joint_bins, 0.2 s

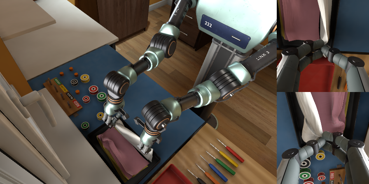R joints 48 -15 50 -11 -91 9, 665 -98 115, 12 0 -99, 99 0 12, 0, tips 0 -4 142, 12 7 145, -12 6 144. L joints 47 -16 52 -11 -100 10, 631 88 121, 0 0 -100, -100 -1 0, 0, tips 0 6 143, 12 -6 144, -12 -7 144. Torso joints 705. Base. Camera 898 258 837, -46 -44 -77, -73 68 5

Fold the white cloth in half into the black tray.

127 129 127 129 134 128 1 128 128 128 128 128 128 128 128 128 127 128 127 127 135 128 0 128 128 128 128 128 128 128 128 128 128 128 128 128
